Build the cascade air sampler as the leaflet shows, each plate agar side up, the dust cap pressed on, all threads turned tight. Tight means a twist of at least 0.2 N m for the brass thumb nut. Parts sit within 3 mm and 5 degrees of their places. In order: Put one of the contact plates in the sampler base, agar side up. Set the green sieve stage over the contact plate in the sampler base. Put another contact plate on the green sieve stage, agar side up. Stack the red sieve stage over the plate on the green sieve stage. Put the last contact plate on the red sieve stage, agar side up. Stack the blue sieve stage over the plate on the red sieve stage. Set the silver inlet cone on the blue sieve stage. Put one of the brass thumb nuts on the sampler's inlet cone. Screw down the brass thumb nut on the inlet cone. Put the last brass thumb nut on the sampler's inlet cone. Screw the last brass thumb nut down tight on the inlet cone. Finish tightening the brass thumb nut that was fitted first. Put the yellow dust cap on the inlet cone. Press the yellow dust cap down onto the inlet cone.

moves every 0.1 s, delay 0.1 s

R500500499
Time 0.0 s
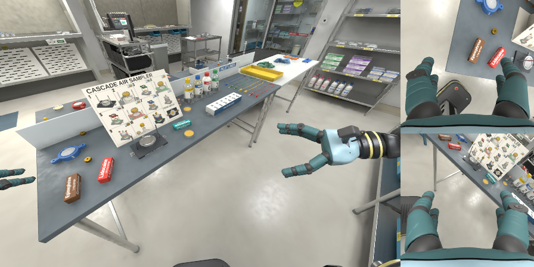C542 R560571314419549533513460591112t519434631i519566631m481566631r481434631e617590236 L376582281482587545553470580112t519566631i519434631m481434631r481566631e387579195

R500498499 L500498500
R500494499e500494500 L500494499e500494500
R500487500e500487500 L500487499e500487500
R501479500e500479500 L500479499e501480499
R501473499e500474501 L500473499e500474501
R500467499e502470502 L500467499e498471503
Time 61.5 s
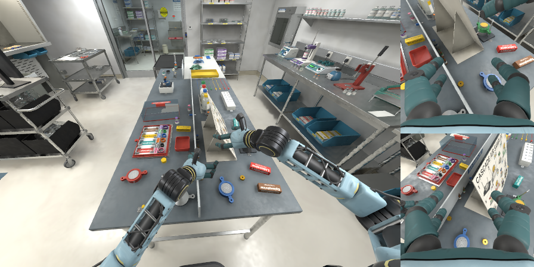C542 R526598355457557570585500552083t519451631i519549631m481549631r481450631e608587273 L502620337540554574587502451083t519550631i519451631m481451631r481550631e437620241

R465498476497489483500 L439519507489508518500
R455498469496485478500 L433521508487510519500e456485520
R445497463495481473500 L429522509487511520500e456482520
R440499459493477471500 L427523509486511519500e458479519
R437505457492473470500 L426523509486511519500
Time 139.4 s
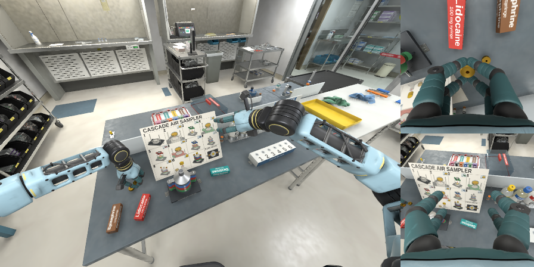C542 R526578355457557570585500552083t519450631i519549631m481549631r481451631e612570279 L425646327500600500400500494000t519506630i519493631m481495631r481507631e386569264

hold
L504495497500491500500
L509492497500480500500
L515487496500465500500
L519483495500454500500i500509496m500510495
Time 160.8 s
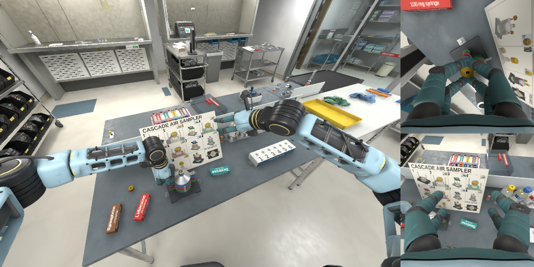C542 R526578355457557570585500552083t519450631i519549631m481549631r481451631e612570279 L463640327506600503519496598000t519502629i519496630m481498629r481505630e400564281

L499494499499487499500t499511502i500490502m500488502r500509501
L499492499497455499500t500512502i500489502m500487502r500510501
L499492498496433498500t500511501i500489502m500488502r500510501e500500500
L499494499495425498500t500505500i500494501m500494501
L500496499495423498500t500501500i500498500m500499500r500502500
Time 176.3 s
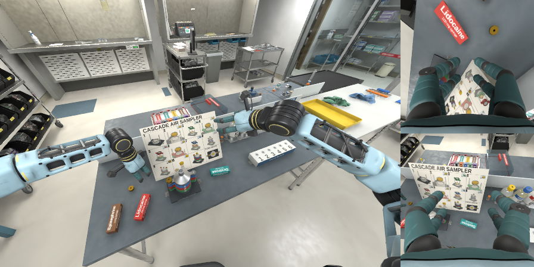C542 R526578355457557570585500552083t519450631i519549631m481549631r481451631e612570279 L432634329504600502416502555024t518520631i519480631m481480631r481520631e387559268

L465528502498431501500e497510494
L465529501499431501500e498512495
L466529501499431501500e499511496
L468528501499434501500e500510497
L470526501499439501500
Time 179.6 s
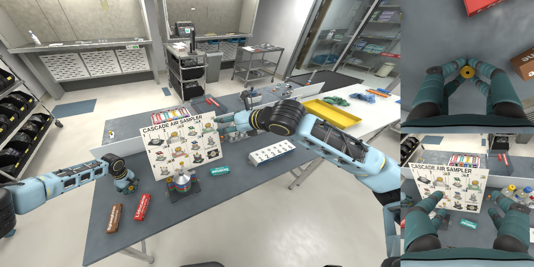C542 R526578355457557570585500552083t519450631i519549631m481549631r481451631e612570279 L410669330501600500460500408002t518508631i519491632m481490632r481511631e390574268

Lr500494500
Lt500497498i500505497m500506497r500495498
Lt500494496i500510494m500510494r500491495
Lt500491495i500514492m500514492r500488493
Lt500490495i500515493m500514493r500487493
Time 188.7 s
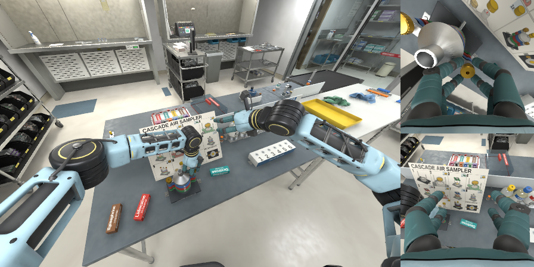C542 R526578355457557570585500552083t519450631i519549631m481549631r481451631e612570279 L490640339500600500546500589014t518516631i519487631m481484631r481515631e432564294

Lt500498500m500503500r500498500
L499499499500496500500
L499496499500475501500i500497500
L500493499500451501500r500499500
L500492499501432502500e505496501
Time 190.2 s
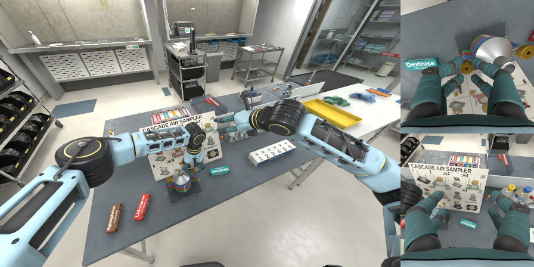C542 R526578355457557570585500552083t519450631i519549631m481549631r481451631e612570279 L490637339494600497404493472013t518514631i519485631m481485631r481515631e435563294

L499499498505422503500
L499499498505422502500e502501500
L499499498506421502500
L499500499506421502500
L499500499506421502500e500501499
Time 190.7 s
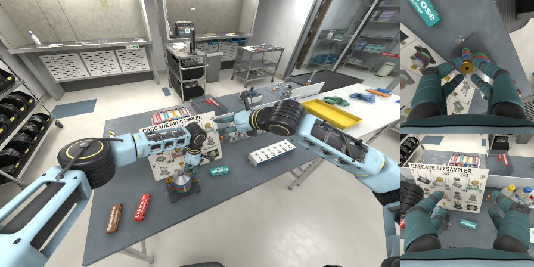C542 R526578355457557570585500552083t519450631i519549631m481549631r481451631e612570279 L491637339493600497483496402013t518514631i519485631m481485631r481515631e436564294

L499499499506421502500
L499500499506421502500
L499502498506422502500e500501499
L499504498506422502500
L499506498506422502500
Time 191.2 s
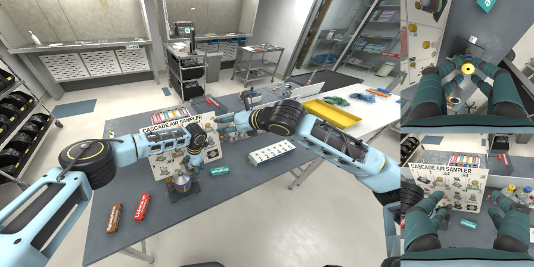C542 R526578355457557570585500552083t519450631i519549631m481549631r481451631e612570279 L491638339493600497581504441013t518514631i519485631m481485631r481515631e436564294

L499507499505425502500t500494500i500505500m500506500r500495500e502505498
L499506499504446501500e502504499
L499503499503470500500t500494500r500495500e501502500
L499500498501489500500t500494500i500505500m500506500r500494500
Li500505500m500501500r500499500
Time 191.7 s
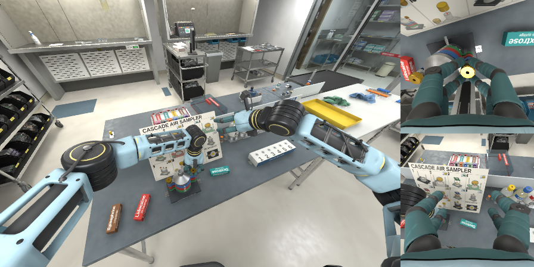C542 R526578355457557570585500552083t519450631i519549631m481549631r481451631e612570279 L491640339493600497598507518003t518509631i519489631m481490631r481510631e436566294

Li500505500
L498500499t500497499i500501500m500503499r500497499
Lt500494497i500506497m500509497r500491497
Lt500491495i500511494m500514494r500486494
Lt500490495i500513493m500515493r500485493
Li500512494
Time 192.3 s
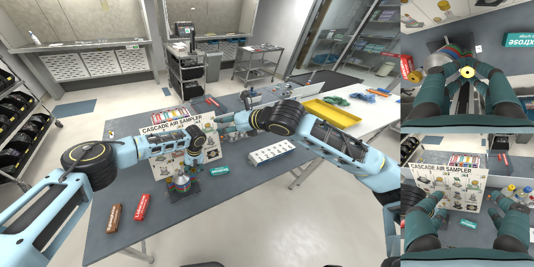C542 R526578355457557570585500552083t519450631i519549631m481549631r481451631e612570279 L490640339493600497598507519000t519505631i519493631m481494631r481508631e436566294

Lm500512494
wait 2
L499499499499525499500
L499499500498550498500
L499499500496570498500e501497500
L499499500495577498500
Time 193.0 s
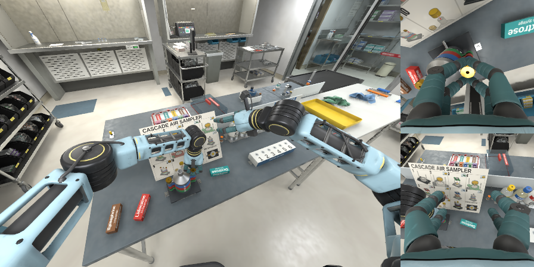C542 R526578355457557570585500552083t519450631i519549631m481549631r481451631e612570279 L490640339494600497599506488000t519505631i519493630m481497630r481505630e436566294

L499499500495579498500
L499499499495579498500r500489495e502497501
L499499499495579498500
L499499499495579498500
L499499499495579498500
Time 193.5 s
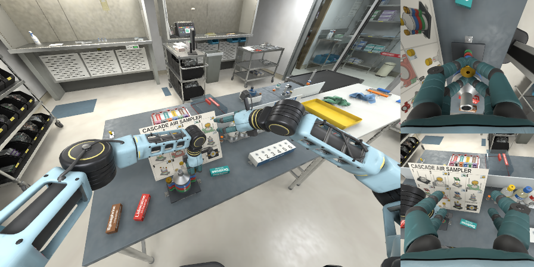C542 R526578355457557570585500552083t519450631i519549631m481549631r481451631e612570279 L491640339494600498533500406000t519505631i519493630m481498630r481505630e436565294

L498499499495579498500e501500500
L498499498495579499500
L498499499495579499500
L498499499495579499500e504498501
L498499499495578499500
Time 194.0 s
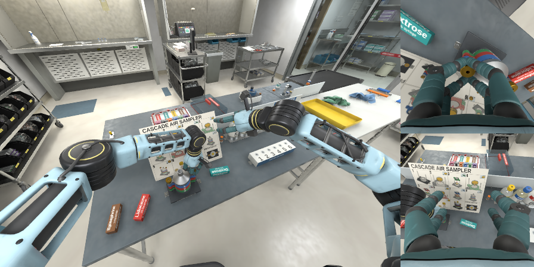C542 R526578355457557570585500552083t519450631i519549631m481549631r481451631e612570279 L491640339494600498429494429000t519504631i519493631m481498630r481505630e436565294

L498498499495578498500
L498498499495579498500e501499500
L498499499495579498500
L498499499495579499500
L498499499495579499500e504498501
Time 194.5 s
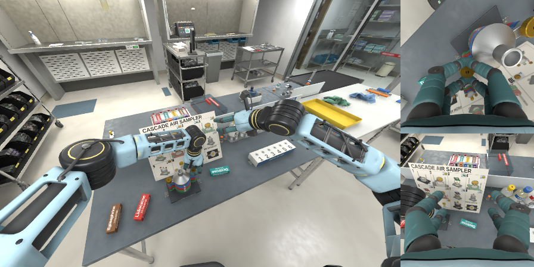C542 R526578355457557570585500552083t519450631i519549631m481549631r481451631e612570279 L491640339494600498406495533000t519501629i519494630m481498629r481505630e436564294

L498498499495579499500
L498498499495579498500
L498498499495579498500
L498499499495578498500e502499500
L498499499496574499500
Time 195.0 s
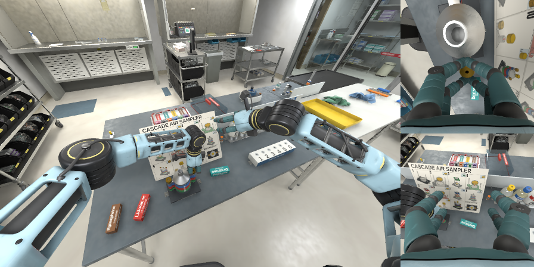C542 R526578355457557570585500552083t519450631i519549631m481549631r481451631e612570279 L491640339494600497488502599000t519501629i519494630m481498629r481505630e436564294

L498498499497554499500t499500499i500506496m500504497r500494496
L498497500499526500500t499508501i500498499m500495500r500503499
L498495500501487500500t499513502i500492501m500488502r500509501
L498492500503454501500t499513502i500490501m500487502r500510501e501495501
L498491499505432502500t500511502i500490502m500487502r500510502
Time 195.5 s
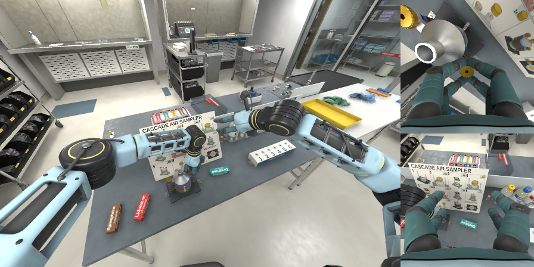C542 R526578355457557570585500552083t519450631i519549631m481549631r481451631e612570279 L491640339494600497534505594002t519509630i519491630m481492630r481509630e436564294

L498493499505423502500t500505501i500494501m500491501r500506501
L499495498505422502500t500501500i500499500m500496500r500502500
L500497498505422501500t500499500i500501500m500501500e501500500
L500499498505421501500m500503500r500499500
L499500499505421501500t500499500
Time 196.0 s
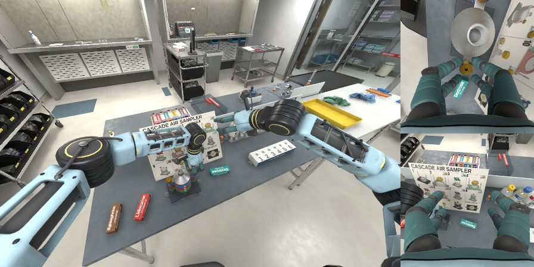C542 R526578355457557570585500552083t519450631i519549631m481549631r481451631e612570279 L491637339494600498434497575015t519516631i519485631m481483631r481516631e436563294

L499500499505421502500e503500500
L498499499505421502500
L499499499505421502500
L499499498505421501500e502500501
L499500498505422501500
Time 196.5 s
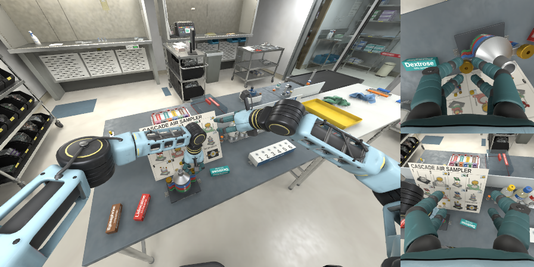C542 R526578355457557570585500552083t519450631i519549631m481549631r481451631e612570279 L491637339493600497404493472014t518515631i519485631m481485631r481515631e436563294

L499499498506422501500
L499499499505422501500
L499499499505421502500e501501499
L499500499505421502500
L499499499505421502500
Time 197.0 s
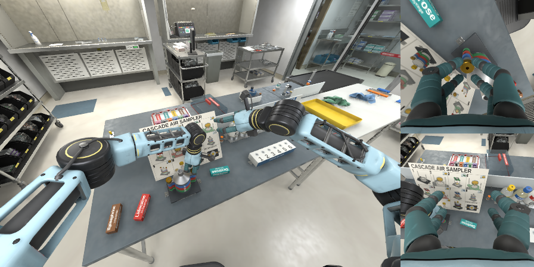C542 R526578355457557570585500552083t519450631i519549631m481549631r481451631e612570279 L491637339494600497483496402014t518515631i519485631m481485631r481515631e435563294

L499499499506421502500e501500500
L499500499506421501500
L499502498506421501500
L499504498505422501500e502503500
L499506498505422502500e503502499
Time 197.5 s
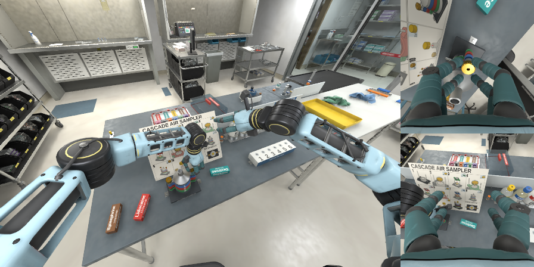C542 R526577355457557570585500552083t519450631i519549631m481549631r481451631e612570279 L491638339494600498581504442014t518515631i519485631m481485631r481515631e435563294

L499507499505426502500t500494500i500505500m500505500r500495500
L499505499504446501500
L499503499502470500500t500494500i500505500m500505500r500495500
L499501498501489500500t500494500i500505500m500506500r500495500
Lt500495500i500505500m500506500r500501500
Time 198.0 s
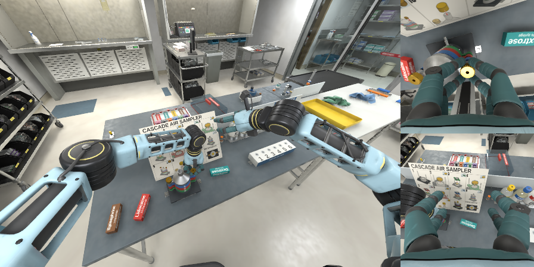C542 R526578355457557570585500552083t519450631i519549631m481549631r481451631e612570279 L491640339494600497598506518003t518509631i519490631m481489631r481511631e436565294

Li500505500m500501500r500501500
Lt500496498i500504498m500505498r500494498
Lt500493496i500509495m500510495r500488496
Lt500492496i500510495m500511495r500487496
hold
Lr500491496
